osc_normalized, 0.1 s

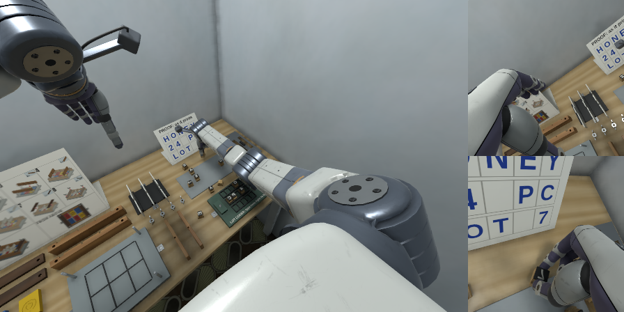R 716 -353 917, -4 20 -98, 68 -71 -17, 5, tips 15 31 124, 16 58 126, 6 44 66, -10 41 58, -21 39 53. L 519 -46 1350, 0 0 -100, -100 0 0, 96, tips 15 12 123, 21 -106 124, 4 -106 125, -13 -107 122, -28 -104 102. Camera 110 -52 1595, 51 -44 -74, -65 -76 0

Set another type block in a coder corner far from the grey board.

[-0.007, 0.002, 0.015, 0.001, -0.009, 0.028, 1.00, 0.000, 0.000, 0.000, 0.000, 0.000, 0.000, 0.000, 0.004, -0.009, 0.000, 0.000, 0.000, 0.000, 0.000, 0.000, 0.000, 0.000, 0.000, 0.000, 0.000, 0.000, -1.00, 0.000, 0.000, 0.000, 0.000, 0.000, 0.000, 0.000, 0.000, 0.000, 0.000, 0.000, 0.000, 0.000, 0.000, 0.000]
